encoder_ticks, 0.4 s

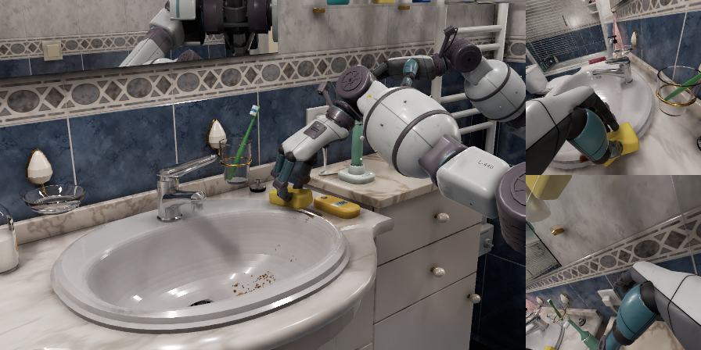R joints 18 37 16 141 37 -63 83, 604 -298 1078, 56 67 -49, 78 -62 5, 119, tips 21 -14 152, 30 130 154, 6 130 155. L joints 75 27 -54 101 16 -100 102, 816 93 926, 24 -22 -95, -65 -76 1, 22, tips 21 -36 153, 30 -77 154, 6 -80 155. Torso joints 464. Camera 724 1260 1312, 12 -95 -29, -99 -12 -2
2254,2473,2232,3653,2463,1326,2994,119,21,-14,152,30,130,154,6,130,155,2902,2358,1438,3202,2231,910,3208,22,21,-36,153,30,-77,154,6,-80,155,464

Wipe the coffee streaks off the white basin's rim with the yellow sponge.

2253,2473,2232,3653,2463,1327,2993,119,21,-14,152,30,130,154,6,130,155,2893,2360,1439,3204,2225,914,3215,19,21,-37,153,30,-77,154,6,-78,154,464
